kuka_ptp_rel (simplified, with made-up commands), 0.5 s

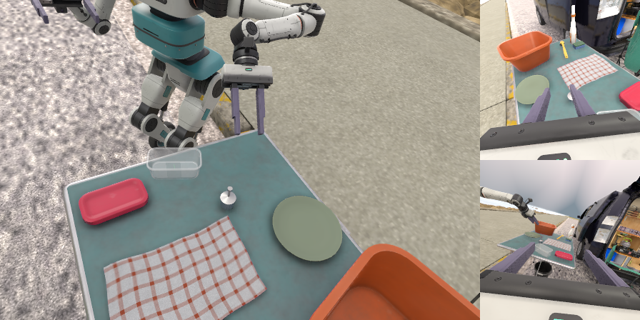R joints 10 24 1 134 -91 67 -37, 397 -48 287, 33 94 -7, 94 -32 12, 128. L joints 91 117 -87 133 -137 68 69, 369 609 226, 58 56 -59, 70 -71 1, 51. Torso joints 279. Camera 858 840 708, -60 -29 -74, -57 81 14

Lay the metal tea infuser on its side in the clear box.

R: PTP_REL {A1 -0.05, A2 0.02, A3 0.05, A4 0.11, A5 0.01, A6 -0.01, A7 0.03}
L: PTP_REL {A1 -6.85, A2 -24.50, A3 -10.08, A4 -14.50, A5 -10.50, A6 10.72, A7 27.34}
L: GRIP(44.8)
